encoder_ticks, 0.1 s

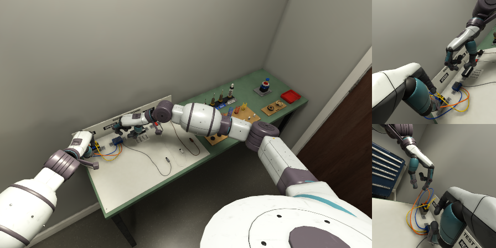R joints 86 35 -65 88 83 -35 -16, 847 15 936, 19 37 -91, 53 74 41, 9, tips 24 37 133, 26 79 135, 9 54 92. L joints 103 55 -88 105 44 -35 43, 829 173 971, 32 -13 -94, -83 44 -34, 9, tips 22 -37 153, 24 -78 155, 8 -55 93. Torso joints 455. Base. Camera 180 145 1769, 52 -39 -76, -55 -83 5
3021,2446,1311,3044,2992,1646,1864,9,24,37,133,26,79,135,9,54,92,3220,2677,1051,3244,2549,1647,2537,9,22,-37,153,24,-78,155,8,-55,93,455,0,0,2048

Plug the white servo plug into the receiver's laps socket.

3034,2442,1313,3030,3077,1568,1792,9,24,37,133,26,79,135,9,55,92,3214,2682,1048,3301,2471,1626,2517,9,22,-37,153,24,-79,155,8,-55,93,454,0,0,2048
